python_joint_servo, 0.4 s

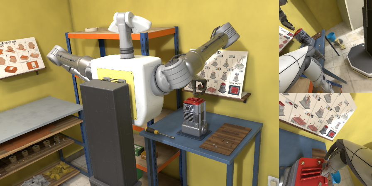R joints 105 35 -111 117 69 -84 139, 609 -75 264, -4 -11 -99, 82 -57 3, 4, tips 17 36 123, 18 65 124, 7 48 71, -11 45 63. L joints 17 102 -67 141 81 -16 -36, 311 359 117, 0 0 -100, -30 95 0, 74, tips 9 10 133, 16 -112 134, 6 -47 81, -11 -43 72. Torso joints 874. Base. Camera -827 -788 817, 73 61 -31, 62 -78 -8
right.servo_j([1.832, 0.616, -1.943, 2.043, 1.200, -1.467, 2.424])
right.gripper.move(0.004)
right.move_thumb(0.017, 0.036, 0.123)
right.move_index(0.018, 0.065, 0.124)
right.move_middle(0.007, 0.048, 0.071)
right.move_ring(-0.011, 0.045, 0.063)
left.servo_j([0.295, 1.782, -1.168, 2.464, 1.407, -0.275, -0.625])
left.gripper.move(0.074)
left.move_thumb(0.009, 0.010, 0.133)
left.move_index(0.016, -0.112, 0.134)
left.move_middle(0.006, -0.047, 0.081)
left.move_ring(-0.011, -0.043, 0.072)
torso.move(0.874)
base.move(0.000, 0.000, 0.000)

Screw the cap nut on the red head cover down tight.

right.servo_j([1.840, 0.627, -1.937, 2.055, 1.209, -1.473, 2.420])
right.gripper.move(0.006)
right.move_thumb(0.017, 0.035, 0.122)
right.move_index(0.019, 0.066, 0.123)
right.move_middle(0.007, 0.048, 0.076)
right.move_ring(-0.011, 0.044, 0.070)
left.servo_j([0.295, 1.781, -1.168, 2.463, 1.409, -0.276, -0.627])
left.move_index(0.017, -0.113, 0.134)
